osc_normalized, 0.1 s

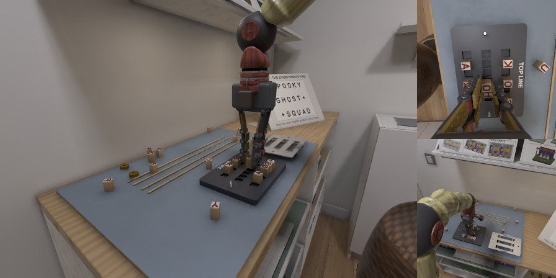R 410 213 67, 0 0 -100, 92 38 0, 17. Camera 68 533 261, 83 -47 -31, -50 -86 -3

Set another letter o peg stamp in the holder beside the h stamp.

[0.005, 0.003, -0.013, 0.000, 0.000, 0.000, 0.83]
